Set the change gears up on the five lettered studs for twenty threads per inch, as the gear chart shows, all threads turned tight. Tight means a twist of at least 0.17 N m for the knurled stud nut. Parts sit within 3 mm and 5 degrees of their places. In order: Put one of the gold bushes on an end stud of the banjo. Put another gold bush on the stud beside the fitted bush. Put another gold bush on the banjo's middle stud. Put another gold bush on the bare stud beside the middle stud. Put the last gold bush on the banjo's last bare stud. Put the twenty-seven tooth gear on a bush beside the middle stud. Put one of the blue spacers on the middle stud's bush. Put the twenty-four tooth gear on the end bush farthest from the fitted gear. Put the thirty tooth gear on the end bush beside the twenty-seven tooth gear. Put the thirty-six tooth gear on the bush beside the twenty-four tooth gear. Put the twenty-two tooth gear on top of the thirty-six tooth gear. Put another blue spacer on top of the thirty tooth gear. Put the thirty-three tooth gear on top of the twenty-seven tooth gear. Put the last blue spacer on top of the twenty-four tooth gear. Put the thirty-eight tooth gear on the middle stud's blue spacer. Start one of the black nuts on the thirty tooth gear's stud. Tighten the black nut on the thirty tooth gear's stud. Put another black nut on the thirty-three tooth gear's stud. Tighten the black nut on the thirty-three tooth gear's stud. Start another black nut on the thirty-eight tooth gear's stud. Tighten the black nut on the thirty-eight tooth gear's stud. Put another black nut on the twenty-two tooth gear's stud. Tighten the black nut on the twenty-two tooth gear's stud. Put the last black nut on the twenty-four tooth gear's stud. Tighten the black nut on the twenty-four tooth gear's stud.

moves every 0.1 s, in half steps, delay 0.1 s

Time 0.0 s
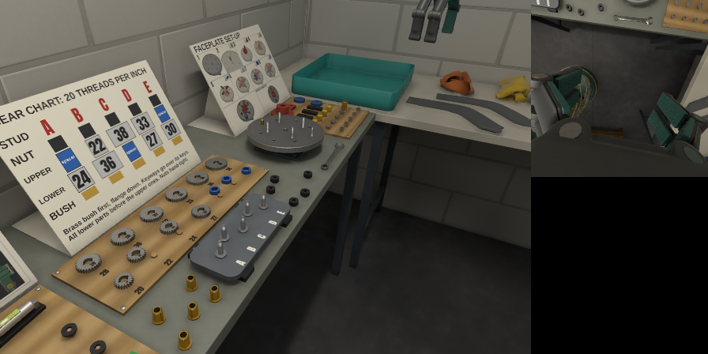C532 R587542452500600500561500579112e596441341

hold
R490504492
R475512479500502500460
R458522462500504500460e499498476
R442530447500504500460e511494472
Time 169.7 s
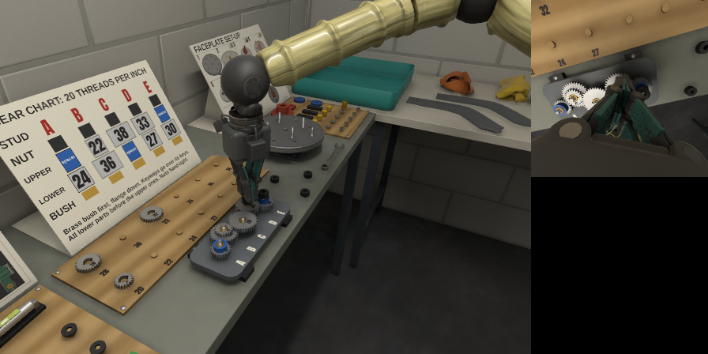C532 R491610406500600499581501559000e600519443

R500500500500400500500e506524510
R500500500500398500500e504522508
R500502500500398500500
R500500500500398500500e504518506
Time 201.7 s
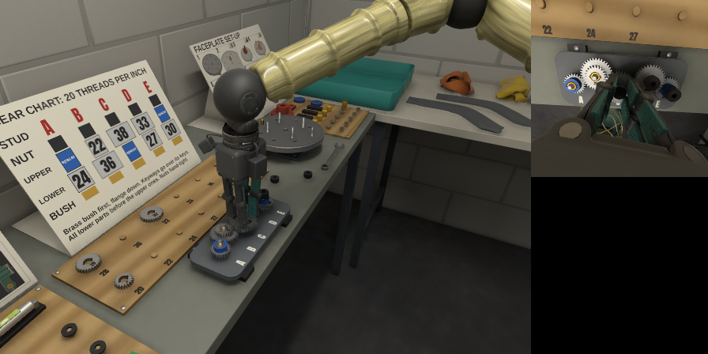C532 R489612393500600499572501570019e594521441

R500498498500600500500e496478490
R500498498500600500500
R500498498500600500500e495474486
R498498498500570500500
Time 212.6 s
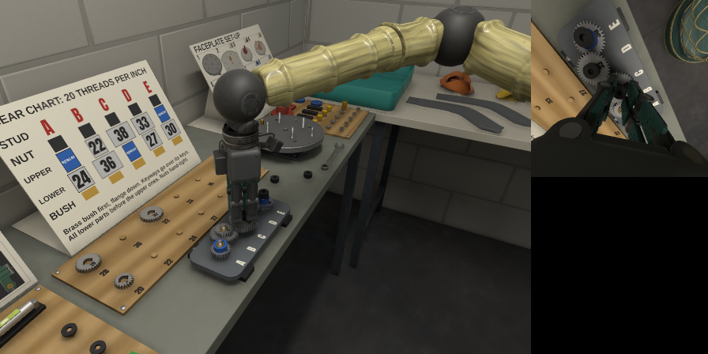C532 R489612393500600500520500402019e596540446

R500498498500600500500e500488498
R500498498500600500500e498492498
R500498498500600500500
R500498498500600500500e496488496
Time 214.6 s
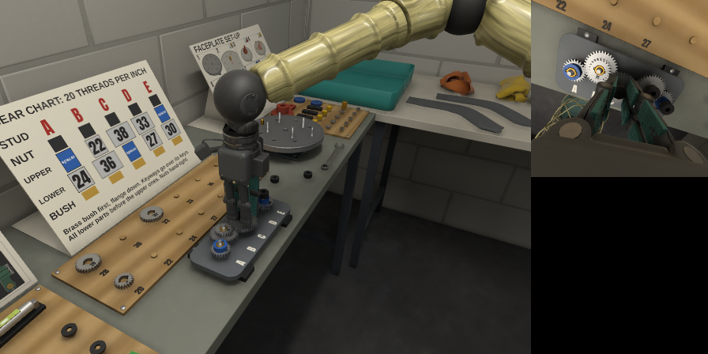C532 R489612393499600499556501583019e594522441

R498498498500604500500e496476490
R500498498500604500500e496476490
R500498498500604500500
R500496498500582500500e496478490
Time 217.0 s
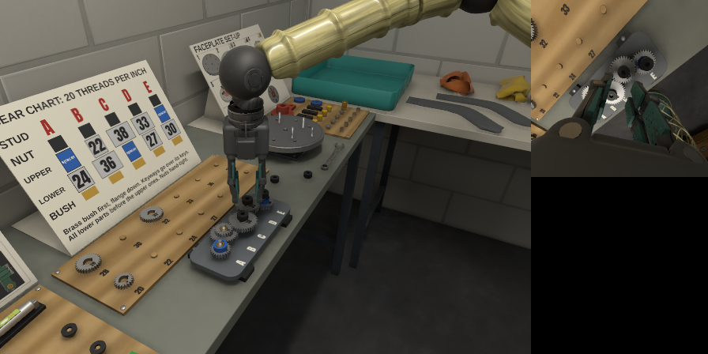C532 R491604401500600499599501511033e600514441

R523500567500414500500e541528526
R521500567500414500500e539530524
R521500569500414500500e537528522
R523502569502414500500e537526520
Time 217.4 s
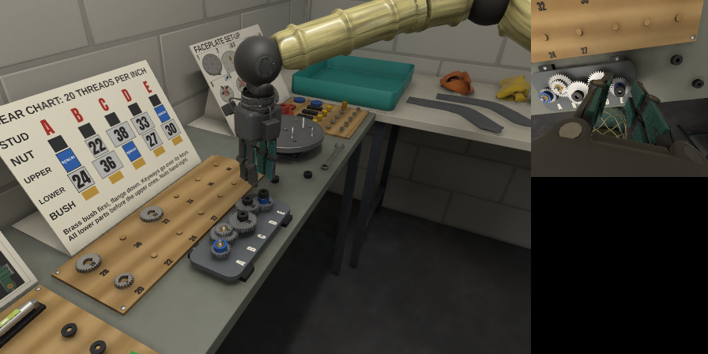C532 R497603419499600499567501574033e612522449

R523504567502414500500e535526518
R521508567502414500500e531526515
R521512567500414500500e531528515
R519518563500416500500e525528513
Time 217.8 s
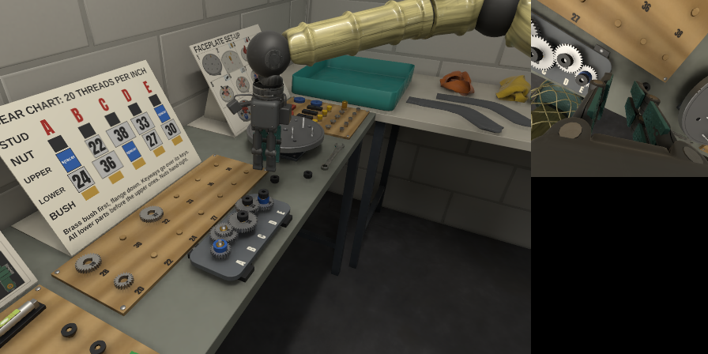C532 R501604432499600499515501599033e618527452

R517526557502416500500e522528511
R514532543502414500500e514526509
R511534533500418500500e514528509
R505534518500430500500e506524506
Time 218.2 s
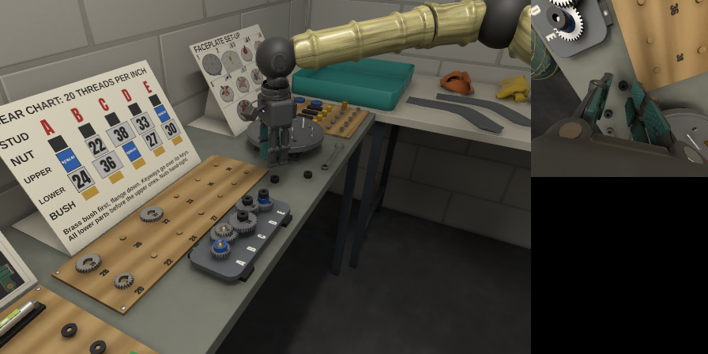C532 R505610445499600499451500587033e623533454

R504532508502444500500e502520504
R500522502502464500500
R500514500500484500500
R500506500500494500500
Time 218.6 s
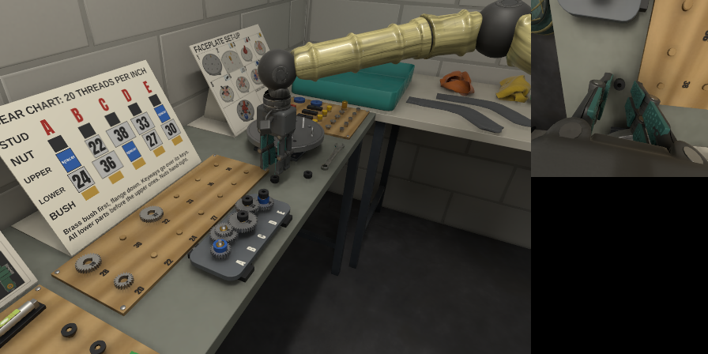C532 R506617447500600499419500559033e624538455

hold
R500498498
hold
hold
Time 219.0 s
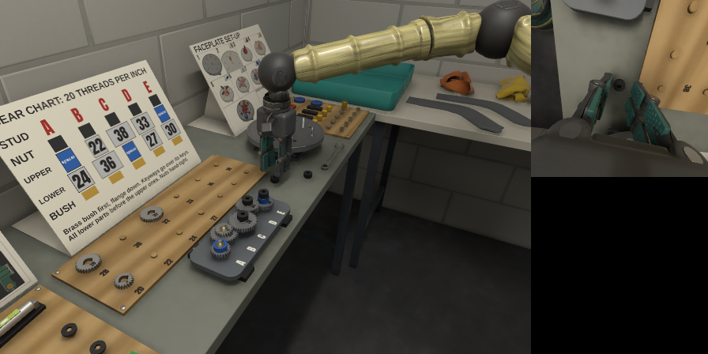C532 R506618448500600499418500557033e624538455

hold
hold
R500508498
R500518498
R500526500
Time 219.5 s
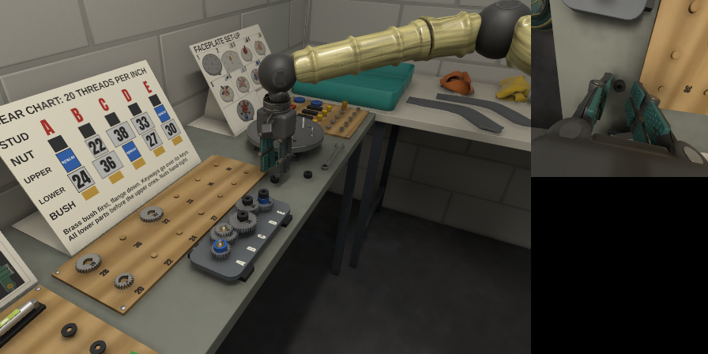C532 R506620447500600499418500557033e624539455

R500528500
R500522498
R500514498
hold
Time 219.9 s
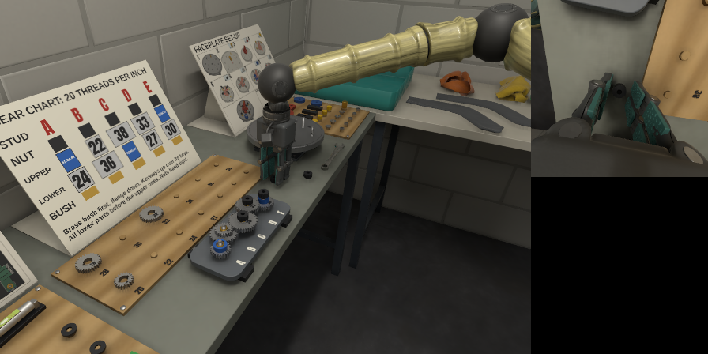C532 R506624448500600499418500557033e623540455

hold
R500498498500500500467
hold
hold
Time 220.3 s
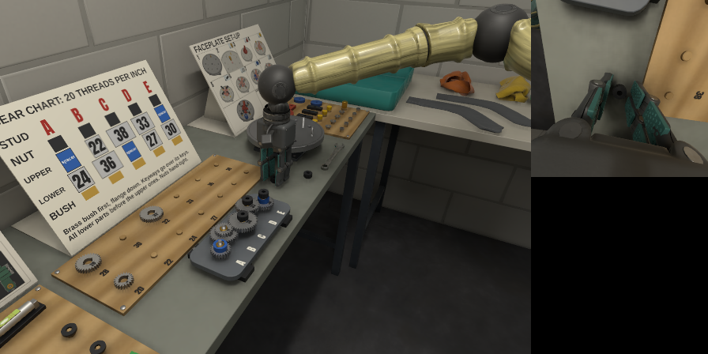C532 R506625447500600499418500557028e623540455

R500500500
hold
hold
R500478498500498500500e504496500
R498456494500492500500e508490500
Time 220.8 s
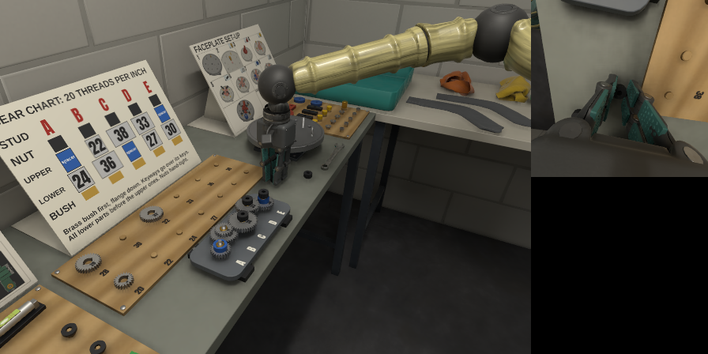C532 R506624447500600499418500557019e623540455

R493432482500480500500e500476496
R484422465500466500500e488466491
R475426441502450500500e476470489
R467442422500436500500e463474486
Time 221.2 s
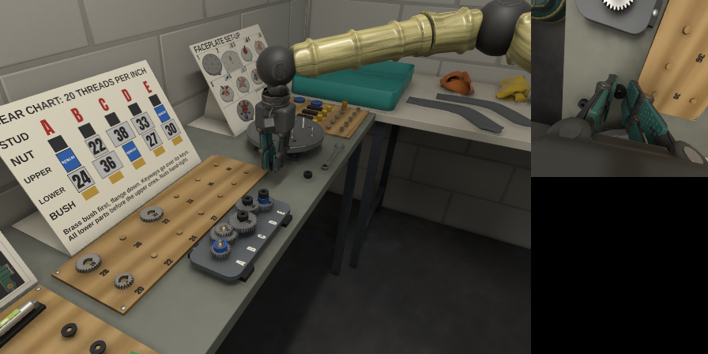C532 R504611444499600499410500544019e623535455

R462460412500426500500e455486486
R458476406500418500500e447492484
R458490404500416500500e441498481
R458494404500416500500e437502479
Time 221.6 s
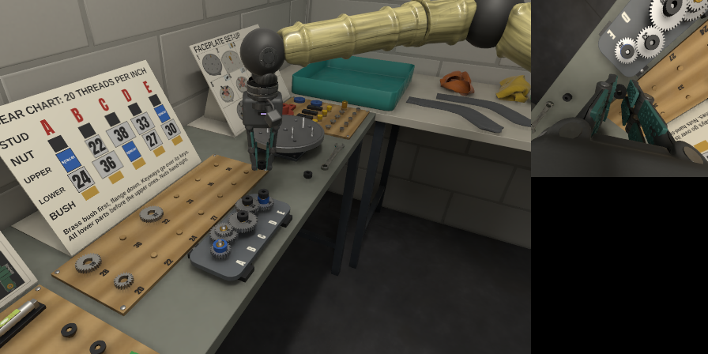C532 R496602425499600500401499489019e613532451

R458498402498416500500e435504477
R458500404498416500500e435504475
R460504406500420500500e439508475
R462508412500428500500e439512473
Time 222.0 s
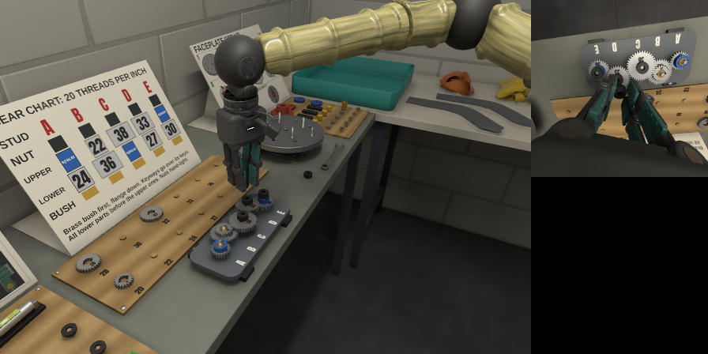C532 R486601401500600500433500425019e595532445

R469518429498444500500e449516478
R476524447498460502500e465514484
R487528469500476502500e478514491
R497524488500488500500e490516498
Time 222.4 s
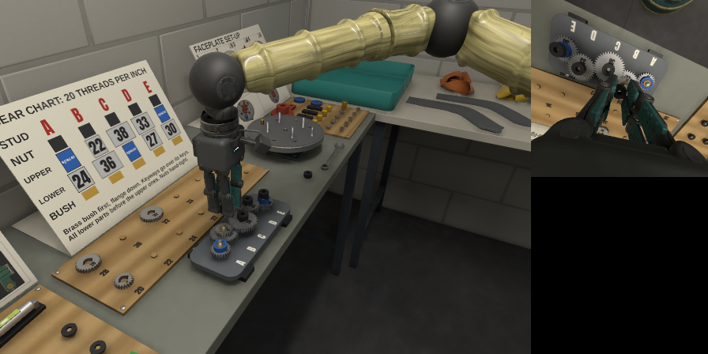C532 R480606387500600500467499406019e586535441

R500514498
hold
hold
hold
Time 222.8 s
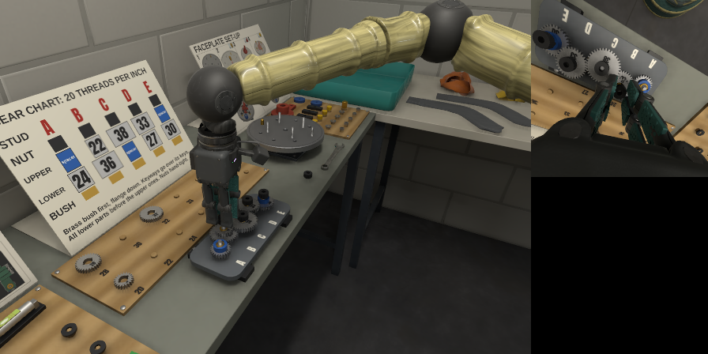C532 R480609386500600499470499405019e586537441

hold
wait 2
R500504500
R500508500
R500510498
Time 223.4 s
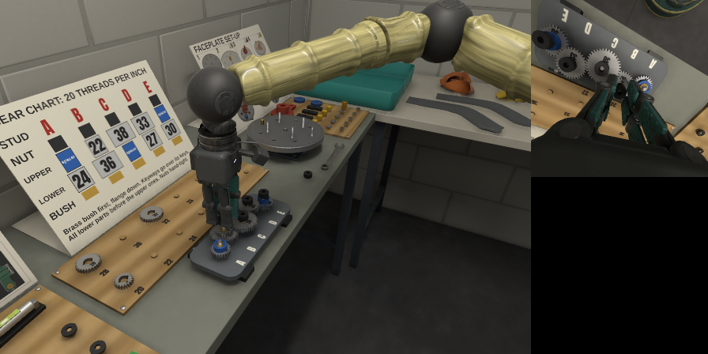C532 R480609386500600499470499405019e586537441

R500508498
R500506500
R500506500500506500500
R500506500500538500500e500500500
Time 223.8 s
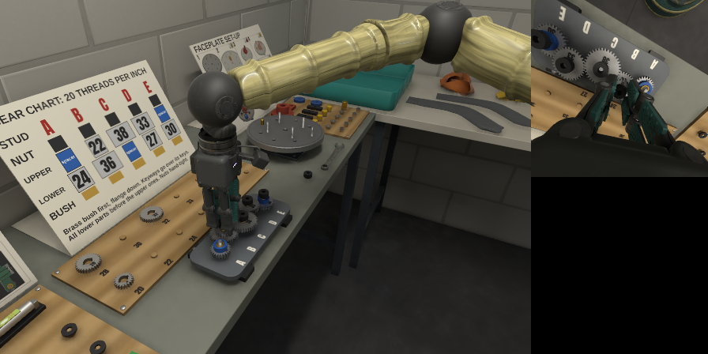C532 R480611386500600500468500405019e586537441

R500506498500572500500
R500506498500588500500e500492498
R500506498500592500500
R500506498500592500500e500490498
